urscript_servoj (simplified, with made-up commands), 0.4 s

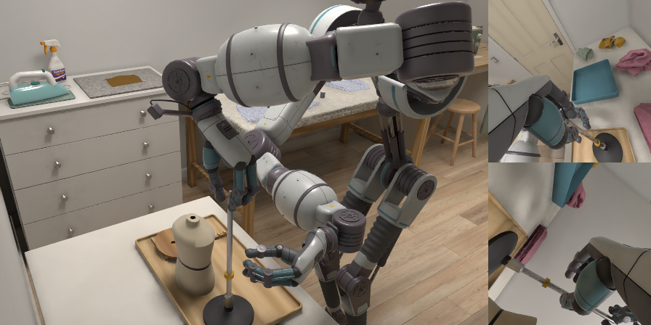R joints 70 -11 -92 85 -41 -89 -2, 630 351 177, 87 -49 0, 49 87 1, 32, tips 21 32 153, 30 84 155, 6 84 154. L joints 140 40 -125 96 103 -110 166, 680 328 347, 0 0 -100, 51 -86 0, 17, tips 22 -39 153, 33 -76 155, 9 -77 154. Torso joints 497. Camera 976 1015 833, -38 -79 -48, -91 42 3
right: servoj([1.2248, -0.1987, -1.6142, 1.4853, -0.7071, -1.5564, -0.0363])
right: rq_move(186)
right: set_thumb([0.021, 0.032, 0.153])
right: set_index([0.030, 0.084, 0.155])
right: set_middle([0.006, 0.084, 0.154])
left: servoj([2.4510, 0.7060, -2.1796, 1.6705, 1.7918, -1.9223, 2.8966])
left: rq_move(219)
left: set_thumb([0.022, -0.039, 0.153])
left: set_index([0.033, -0.076, 0.155])
left: set_middle([0.009, -0.077, 0.154])
set_torso([0.497])

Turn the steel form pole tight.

right: set_thumb([0.021, 0.033, 0.153])
right: set_middle([0.006, 0.084, 0.155])
left: rq_move(245)
left: set_thumb([0.021, -0.044, 0.153])
left: set_index([0.033, -0.067, 0.155])
left: set_middle([0.009, -0.069, 0.154])
